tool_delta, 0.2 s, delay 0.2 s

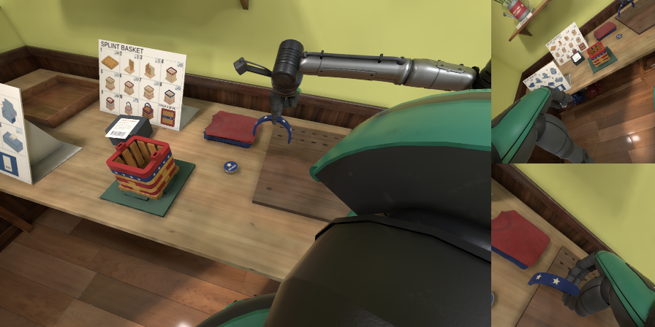R 105 350 521, 1 100 0, 27 -1 96, 15, tips 15 30 124, 23 60 125, 6 60 125, -10 43 56, -22 42 51. L -562 80 -156, -1 100 -1, -9 -1 -100, 96, tips 15 12 123, 21 -106 124, 4 -106 125, -13 -107 122, -28 -104 102. Base. Head -44 45. Camera 568, 3 73 68, 100 -4 0

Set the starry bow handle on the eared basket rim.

R593450484500500500485t501515496i499492498m500493497r500500500l500500500 L500500500 B500500500
